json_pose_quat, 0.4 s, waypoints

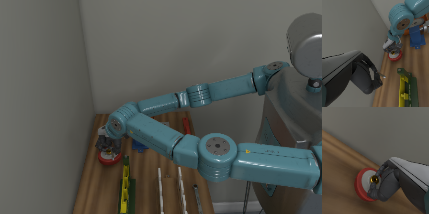R 704 -213 911, -1 7 -100, 99 -14 -2, 12, tips 17 28 107, 18 65 107, 7 45 63. L 657 -34 1076, 0 0 -100, -73 69 0, 2, tips 18 -34 106, 18 -58 107, 7 -45 63. Base. Camera 489 728 1745, 0 -84 -54, -100 0 0
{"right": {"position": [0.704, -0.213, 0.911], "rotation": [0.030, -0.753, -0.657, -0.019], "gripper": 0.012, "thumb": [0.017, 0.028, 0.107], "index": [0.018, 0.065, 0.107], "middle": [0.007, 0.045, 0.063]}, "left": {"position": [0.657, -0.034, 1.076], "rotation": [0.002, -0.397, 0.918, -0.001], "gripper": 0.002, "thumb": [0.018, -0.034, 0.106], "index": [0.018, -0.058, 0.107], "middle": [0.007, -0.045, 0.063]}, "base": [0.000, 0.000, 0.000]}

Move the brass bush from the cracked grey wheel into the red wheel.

{"right": {"position": [0.704, -0.212, 0.908], "rotation": [0.029, -0.753, -0.657, -0.020], "gripper": 0.000, "thumb": [0.017, 0.034, 0.104], "index": [0.019, 0.058, 0.104]}, "left": {"gripper": 0.000, "thumb": [0.019, -0.038, 0.104], "index": [0.019, -0.052, 0.105]}}
